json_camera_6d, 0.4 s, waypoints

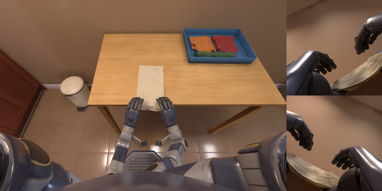R 90 51 724, -34 -61 72, -12 -73 -67, 57, tips 15 11 124, 21 82 125, 4 83 126, -13 84 122, -27 86 109. L -14 53 724, 31 -62 72, -10 73 67, 56, tips 15 -12 124, 21 -82 125, 4 -84 125, -12 -84 122, -28 -87 109. Base. Head 0 60. Camera 1521, 0 -50 -87
{"right": {"position": [0.090, 0.051, 0.724], "rotation": [-0.934, 0.311, -0.177, -0.116, -0.729, -0.674], "gripper": 0.057, "thumb": [0.015, 0.011, 0.124], "index": [0.021, 0.082, 0.125], "middle": [0.004, 0.083, 0.126], "ring": [-0.013, 0.084, 0.122], "little": [-0.027, 0.086, 0.109]}, "left": {"position": [-0.014, 0.053, 0.724], "rotation": [0.944, 0.286, -0.165, -0.105, 0.733, 0.672], "gripper": 0.056, "thumb": [0.015, -0.012, 0.124], "index": [0.021, -0.082, 0.125], "middle": [0.004, -0.084, 0.125], "ring": [-0.012, -0.084, 0.122], "little": [-0.028, -0.087, 0.109]}, "base": [0.000, 0.000, 0.000], "head": [0.000, 1.045]}

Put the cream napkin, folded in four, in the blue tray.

{"right": {"position": [0.090, 0.052, 0.724], "rotation": [-0.934, 0.311, -0.177, -0.117, -0.732, -0.671], "gripper": 0.056, "thumb": [0.015, 0.012, 0.124], "index": [0.021, 0.081, 0.125], "middle": [0.004, 0.082, 0.125], "ring": [-0.013, 0.080, 0.122], "little": [-0.027, 0.082, 0.109]}, "left": {"position": [-0.015, 0.053, 0.725], "rotation": [0.944, 0.285, -0.166, -0.105, 0.737, 0.667], "gripper": 0.057, "thumb": [0.015, -0.012, 0.124], "index": [0.021, -0.083, 0.126], "middle": [0.004, -0.082, 0.125], "ring": [-0.012, -0.081, 0.122], "little": [-0.027, -0.083, 0.109]}, "base": [0.000, 0.000, 0.000], "head": [-0.001, 1.045]}
